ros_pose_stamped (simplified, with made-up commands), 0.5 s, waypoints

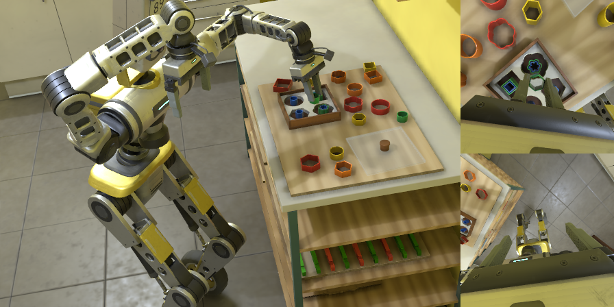R 315 -131 417, 0 0 -100, 0 -100 0, 110. L 350 423 88, 25 -3 -97, -18 -98 -1, 29. Base. Camera 1130 -1105 1247, -47 63 -62, 85 52 -11
right_pose: {position: {x: 0.3148, y: -0.1314, z: 0.4171}, orientation: {x: -1.000, y: 0.001, z: 0.001, w: 0.001}}
right_gripper: {position: 0.1100}
left_pose: {position: {x: 0.3502, y: 0.4234, z: 0.0881}, orientation: {x: 0.988, y: -0.093, z: 0.125, w: 0.006}}
left_gripper: {position: 0.0294}
base: {forward: 0.0000, left: 0.0000, turn_left: 0.000}

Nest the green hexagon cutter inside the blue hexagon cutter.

right_pose: {position: {x: 0.3151, y: -0.1316, z: 0.4172}, orientation: {x: -1.000, y: 0.001, z: 0.000, w: 0.001}}
left_pose: {position: {x: 0.3199, y: 0.3768, z: 0.0797}, orientation: {x: 0.978, y: -0.167, z: 0.120, w: 0.018}}
left_gripper: {position: 0.0273}
base: {forward: -0.0004, left: 0.0000, turn_left: 0.000}
